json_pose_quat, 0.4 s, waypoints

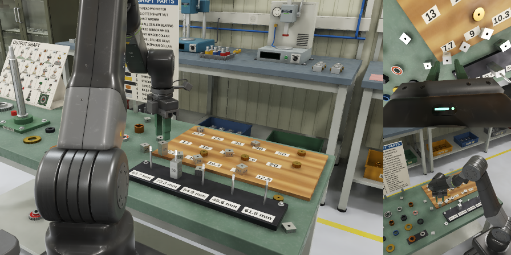R 534 179 70, 0 0 -100, -41 -91 0, 36. Base. Camera -254 -365 468, 81 45 -37, 50 -87 2
{"arm": {"position": [0.534, 0.179, 0.070], "rotation": [0.000, 0.978, -0.210, -0.001], "gripper": 0.036}, "base": [0.000, 0.000, 0.000]}

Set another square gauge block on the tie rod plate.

{"arm": {"position": [0.533, 0.179, 0.037], "rotation": [0.001, 0.977, -0.211, -0.002]}}
